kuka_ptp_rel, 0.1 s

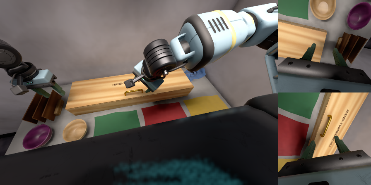R joints 127 33 -106 129 -104 71 -28, 417 -84 209, 36 12 -92, 73 58 36, 64. L joints 123 60 -105 107 96 -85 45, 462 326 190, 0 -1 -100, 1 100 -1, 58. Torso joints 465. Base. Head -12 55. Camera 146 -14 551, 56 -11 -82, -20 -98 0

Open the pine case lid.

R: PTP_REL {A1 -0.67, A2 -1.19, A3 -0.25, A4 0.55, A5 -2.87, A6 1.24, A7 5.89}
R: GRIP(59.0)
L: PTP_REL {A1 -0.37, A2 0.61, A3 0.08, A4 -1.69, A5 -0.20, A6 -0.05, A7 -2.24}
L: GRIP(52.0)
